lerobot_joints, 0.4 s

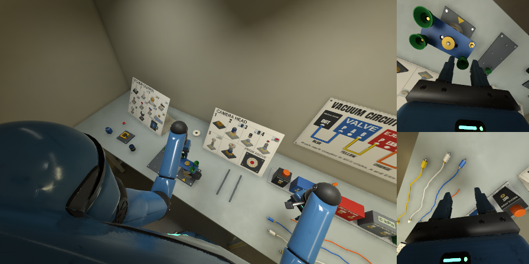R joints 10 3 110 0 -113 35, 436 -278 162, 0 0 -100, 71 70 0, 54. L joints 14 9 103 -2 -112 1, 468 315 165, -1 2 -100, -26 97 2, 39. Torso joints 845. Base. Camera 99 33 916, 57 28 -77, 44 -90 0
{"right_j1.pos": 9.9, "right_j2.pos": 2.7, "right_j3.pos": 109.9, "right_j4.pos": 0.0, "right_j5.pos": -112.6, "right_j6.pos": 35.5, "right_grip.pos": 57, "left_j1.pos": 13.5, "left_j2.pos": 8.7, "left_j3.pos": 102.9, "left_j4.pos": -1.5, "left_j5.pos": -111.6, "left_j6.pos": 0.7, "left_grip.pos": 42, "t1.pos": 844.6, "forward.pos": 0.0, "left.pos": 0.0, "turn_left.pos": 0.0}

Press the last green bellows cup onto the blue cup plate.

{"right_j1.pos": 9.7, "right_j2.pos": 2.7, "right_j3.pos": 109.8, "right_j4.pos": -0.1, "right_j5.pos": -112.6, "right_j6.pos": 35.6, "right_grip.pos": 57, "left_j1.pos": 19.2, "left_j2.pos": 13.9, "left_j3.pos": 100.5, "left_j4.pos": -0.9, "left_j5.pos": -114.6, "left_j6.pos": -9.1, "left_grip.pos": 42, "t1.pos": 844.6, "forward.pos": 0.1, "left.pos": 0.1, "turn_left.pos": 0.0}
